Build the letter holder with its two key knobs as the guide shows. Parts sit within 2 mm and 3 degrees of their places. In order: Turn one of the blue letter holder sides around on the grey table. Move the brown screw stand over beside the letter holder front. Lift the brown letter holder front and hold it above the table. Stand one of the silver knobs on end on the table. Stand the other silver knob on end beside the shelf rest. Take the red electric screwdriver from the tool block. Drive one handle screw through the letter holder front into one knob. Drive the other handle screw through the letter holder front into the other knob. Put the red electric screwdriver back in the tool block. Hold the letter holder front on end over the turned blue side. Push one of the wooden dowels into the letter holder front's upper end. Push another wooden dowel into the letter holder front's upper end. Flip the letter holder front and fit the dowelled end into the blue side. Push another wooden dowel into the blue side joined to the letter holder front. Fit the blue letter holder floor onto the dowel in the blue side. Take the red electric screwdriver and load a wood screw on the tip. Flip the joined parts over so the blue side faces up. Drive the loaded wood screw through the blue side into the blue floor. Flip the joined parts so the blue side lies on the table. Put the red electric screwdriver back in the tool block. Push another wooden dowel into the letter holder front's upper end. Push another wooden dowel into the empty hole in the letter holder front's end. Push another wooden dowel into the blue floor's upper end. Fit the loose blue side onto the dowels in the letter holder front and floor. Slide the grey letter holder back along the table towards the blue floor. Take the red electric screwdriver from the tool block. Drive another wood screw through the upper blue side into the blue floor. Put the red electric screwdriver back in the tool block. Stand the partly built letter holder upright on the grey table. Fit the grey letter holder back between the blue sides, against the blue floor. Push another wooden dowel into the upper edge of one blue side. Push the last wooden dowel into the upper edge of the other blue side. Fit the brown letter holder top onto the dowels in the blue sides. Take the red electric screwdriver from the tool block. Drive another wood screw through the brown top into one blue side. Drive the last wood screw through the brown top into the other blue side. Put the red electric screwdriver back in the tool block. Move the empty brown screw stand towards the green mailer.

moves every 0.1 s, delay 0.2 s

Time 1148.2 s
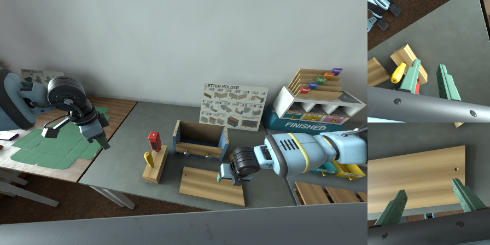C545 R547648306501600505599500489080e613556292 L421595322500600500438500579030e365527270 E497545

B490476490
B488471488
B486469487
B485467486
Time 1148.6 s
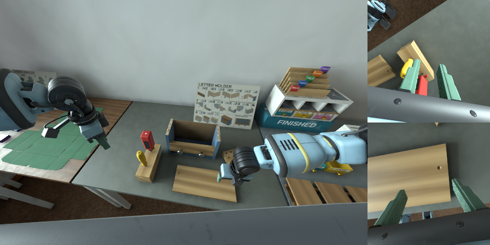C545 R547648306501600505599500489080e613556292 L421595322500600500438500579030e365527270 E497545

B485467485
B487469486
B488473488
B490477490
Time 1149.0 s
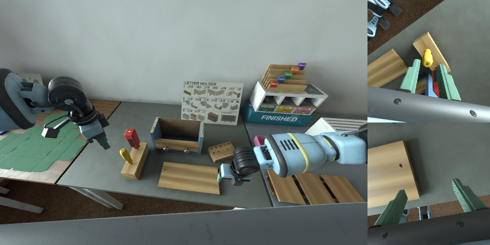C545 R547648306501600505599500489080e611556293 L421595322500600500438500579030e362527270 E497545

B493483492
B496490495
hold
hold
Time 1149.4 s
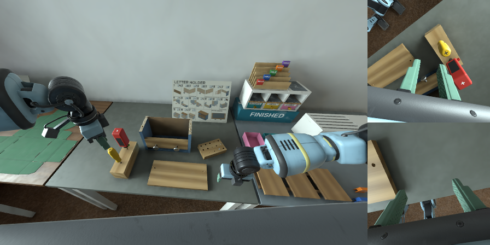C545 R547648306500600505599500489080e612556292 L421595322500600500438500579030e364527271 E497545

hold
hold
hold
hold
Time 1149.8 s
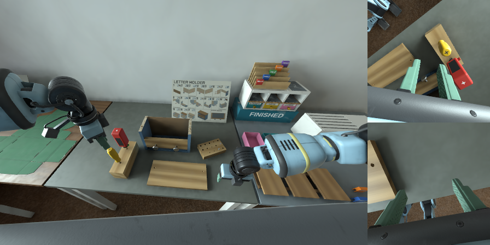C545 R547648306501600505599500489080e614556292 L421595322500600500438500579030e365527270 E497545

hold
hold
R488501505500500502500 L505508501501509499500
R475503510499499504520 L511516501502519499500
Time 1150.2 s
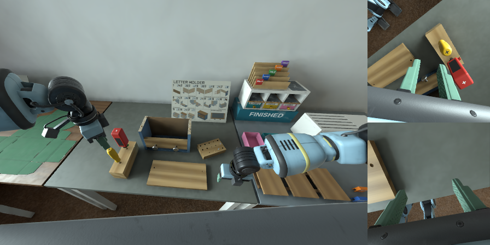C545 R547648306501600505599500489080e613556292 L421595322500600500438500579030e365527270 E497545

R464504515499499506500 L515522502502527499500
R458504518499499508500e474507517 L517525502503531498505
R455504518499499509500e472508517 L518527502503533498500
R456504517499499508500e473509515 L518527502503533498540
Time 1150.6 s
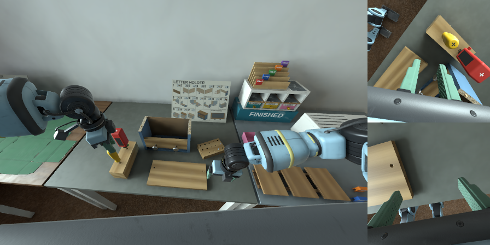C545 R533650312492600503599508490100e604559298 L427604322503600503471498596035e367531274 E497545

R464504514499499507500e477509511 L519528502503533498540
R474502511499499505500 L519526502503533498540
R486501506 L518527501503533498536
R496500502500500501500 L518527501503533498500e510511513
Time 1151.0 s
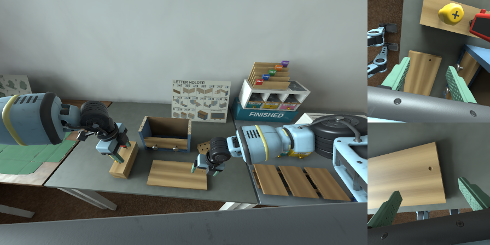C545 R519651318483599502598517492100e596562303 L434615323506600505514494599071e369535279 E497545

L519526501503533498500e512510513
L519526500503533498500e512513513
L518526501504533498500e513514512
L518529500503533498500e514516513
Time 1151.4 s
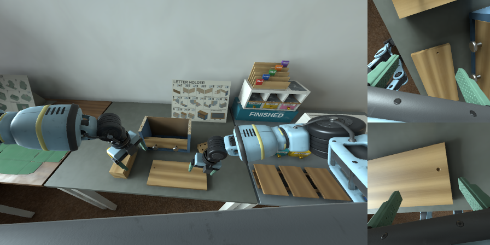C545 R516651319481598502598519492100e594563304 L443627324512599505564488576100e375542286 E497545

L518526502503533498500e515514512
L518528500503533498500e516516512
L518526501504533498500
L517526501503532498500
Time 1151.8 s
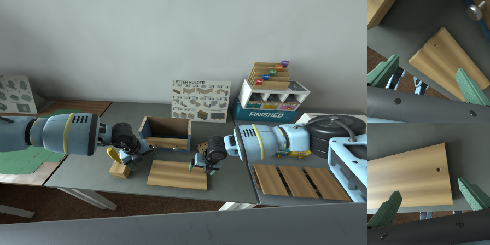C545 R517652319481598502598519492100e594563304 L451640324517599502592484535100e382549291 E497545

L515522501503527499500
L512516500502521499500
L506508500501512499500
L502502500
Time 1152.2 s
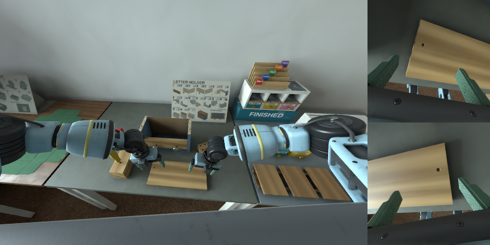C545 R517652319482598501598519492100e594563304 L457649324518598499598482498100e388554295 E497545

L500500500
hold
R499502500 L500502500
R497510499 L503511499
R495519498 L505519498
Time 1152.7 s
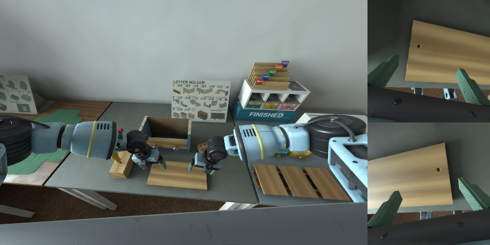C545 R517652319481598501598519492100e594563304 L458650324519598498598481491100e389555296 E497545

R496522498 L505521498500499501500
R497518500 L504519500
R495512500 L505514500
R493507501 L506508499
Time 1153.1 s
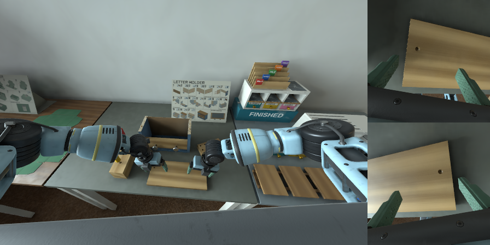C545 R515659318482598501598518492100e591569304 L460658324518598498598482492100e393561297 E497545

R492503500 L507503499
R493501500 L507501499
R491500500 L508501499e506499504
R489500500 L510500499
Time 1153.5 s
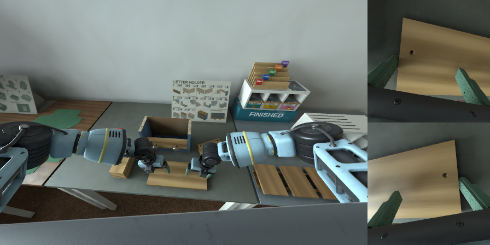C545 R513662319482598501598518492101e588570304 L462661324518598499598482492100e395563297 E497545

Re495500502 L511500499
R490499500501500504500
hold
hold
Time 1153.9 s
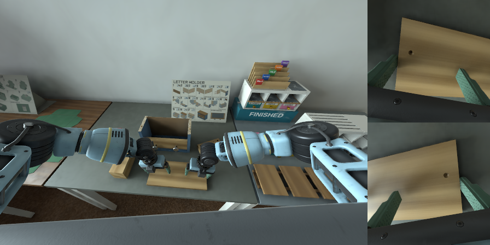C545 R512662318485599501599515491103e586570305 L462661324515599499599485493102e397562298 E497545

R490485500 L510485499
R490471500 L510471499
R490460501 L510461500
R490459499e506477503 L510460498
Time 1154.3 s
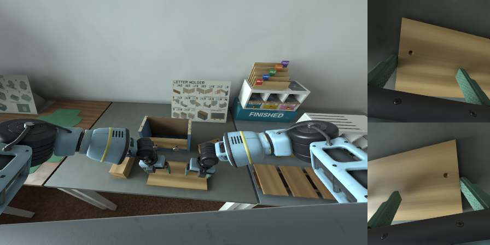C545 R513661318485599501598515491103e587569305 L462659323514599498599485493102e397561298 E497545

R490458500 L510459498
R490457501 L510458499
R491457500 L510458499
R491457500 L510458499e493477497
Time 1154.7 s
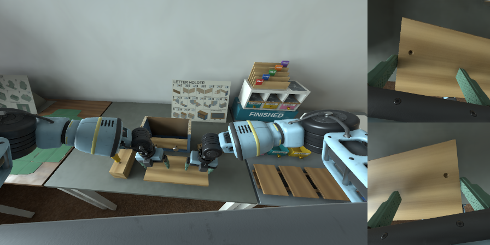C545 R512645318485599502598515491103e590560306 L462644324515599499599485492102e392551298 E497545

R491458500e504477500 L510458498e494477496
R490458500 L510459498e494479495
R490457500 L510458499
R491458499500499504507 L510459499500501496507
